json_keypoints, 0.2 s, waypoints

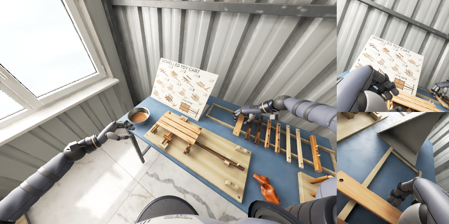R 526 -518 23, 0 0 -100, 67 74 0, 40, tips 15 20 124, 24 74 125, 6 74 126, -10 40 66, -22 39 59. L 441 130 134, -7 -95 -32, -90 19 -38, 20, tips 15 -29 124, 21 -64 126, 4 -64 125, -12 -65 122, -28 -67 110. Base. Camera 130 -9 579, 68 -8 -73, -11 -99 0
{"right": {"points": [526.2, -517.8, 142.7, 505.8, -540.0, 22.8, 545.6, -495.7, 22.6], "thumb": [15.0, 19.7, 124.2], "index": [24.1, 74.1, 125.5], "middle": [6.4, 74.4, 125.6], "ring": [-9.9, 40.5, 65.6], "little": [-21.6, 39.1, 59.1]}, "left": {"points": [449.5, 243.7, 172.4, 423.5, 134.0, 126.8, 459.5, 126.4, 141.9], "thumb": [14.8, -29.5, 124.3], "index": [21.1, -64.2, 125.5], "middle": [3.8, -64.3, 125.4], "ring": [-12.2, -64.8, 121.7], "little": [-28.0, -67.1, 109.5]}, "base": [0.0, 0.0, 0.000]}

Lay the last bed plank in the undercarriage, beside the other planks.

{"right": {"points": [526.3, -517.4, 143.4, 506.1, -539.8, 23.4, 546.1, -495.2, 23.3], "middle": [6.4, 75.0, 125.6], "ring": [-9.9, 40.4, 64.9], "little": [-21.4, 39.1, 59.1]}, "left": {"points": [449.4, 244.1, 172.3, 423.2, 134.3, 126.7, 459.5, 126.7, 142.0], "thumb": [14.6, -28.8, 124.8], "index": [21.1, -64.0, 125.8], "middle": [3.8, -64.3, 125.7], "little": [-27.9, -67.0, 109.5]}}
